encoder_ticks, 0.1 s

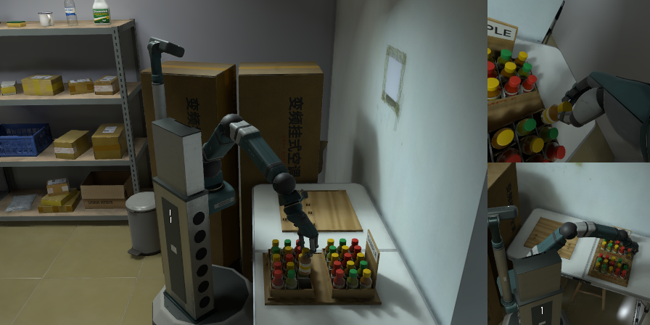R joints 99 35 78 30 0, -31 -675 193, 0 0 -100, -16 -99 0, 19, tips 14 28 124, 22 62 125, 4 62 125. Torso joints 468. Base. Camera -965 -1462 1063, 59 70 -41, 76 -65 -2
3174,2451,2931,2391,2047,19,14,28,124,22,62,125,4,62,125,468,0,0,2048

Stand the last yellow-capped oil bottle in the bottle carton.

3175,2467,2955,2350,2046,4,15,38,122,21,54,123,5,59,124,468,0,0,2048
